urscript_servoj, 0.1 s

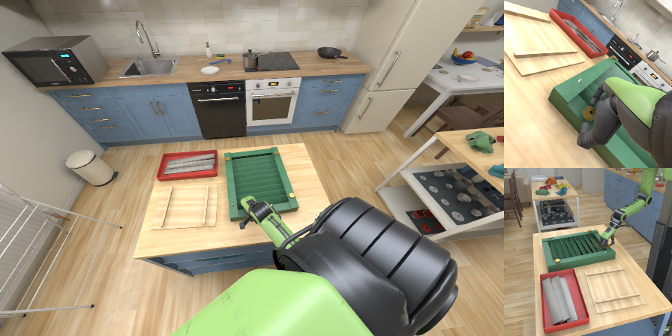R joints -15 8 102 -51 14, 398 -216 42, 0 0 -100, 99 -16 0, 23, tips 17 20 106, 17 73 108, 7 44 74, -10 40 66. Torso joints 920. Base. Head -35 52. Camera 112 -43 818, 51 -35 -79, -57 -82 0
servoj([-0.2618, 0.1473, 1.7834, -0.8910, 0.2412])
rq_move(193)
set_thumb([0.017, 0.020, 0.106])
set_index([0.017, 0.073, 0.108])
set_middle([0.007, 0.044, 0.074])
set_ring([-0.010, 0.040, 0.066])
set_torso([0.920])
set_base([0.000, 0.000, 0.0000])
set_head([-0.6093, 0.9061])

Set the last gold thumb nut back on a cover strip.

servoj([-0.2626, 0.1463, 1.7846, -0.8916, 0.2405])
rq_move(213)
set_thumb([0.017, 0.025, 0.106])
set_index([0.017, 0.068, 0.108])
set_middle([0.007, 0.043, 0.074])
set_base([0.000, 0.000, 0.0005])
set_head([-0.6082, 0.9060])
